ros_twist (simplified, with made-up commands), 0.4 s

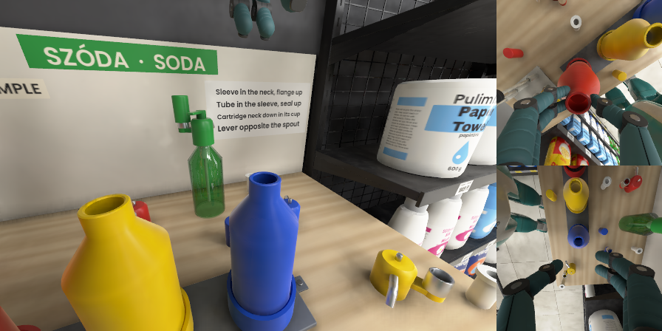R 377 -20 365, 2 1 -100, 94 34 2, 47, tips 0 -33 145, 12 32 146, -12 31 147. L 278 261 258, -1 0 -100, -34 -94 0, 26, tips 0 22 145, 12 -21 146, -12 -21 147. Base. Camera 201 0 299, 93 -1 -37, -1 -100 0

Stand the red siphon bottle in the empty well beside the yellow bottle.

right_twist: {linear: {x: 0.000, y: 0.000, z: 0.000}, angular: {x: 0.00, y: 0.00, z: 0.00}}
right_gripper: {position: 0.048}
right_thumb: {thumb_x: 0.000, thumb_y: 0.000, thumb_z: 0.000}
right_index: {index_x: 0.000, index_y: 0.000, index_z: 0.000}
right_middle: {middle_x: 0.000, middle_y: 0.000, middle_z: 0.000}
left_twist: {linear: {x: -0.004, y: -0.001, z: -0.041}, angular: {x: 0.00, y: 0.01, z: 0.00}}
left_gripper: {position: 0.011}
left_thumb: {thumb_x: 0.000, thumb_y: 0.000, thumb_z: 0.000}
left_index: {index_x: 0.000, index_y: 0.000, index_z: 0.000}
left_middle: {middle_x: 0.000, middle_y: 0.000, middle_z: 0.000}
cmd_vel: {linear: {x: 0.000, y: 0.000}, angular: {z: 0.000}}
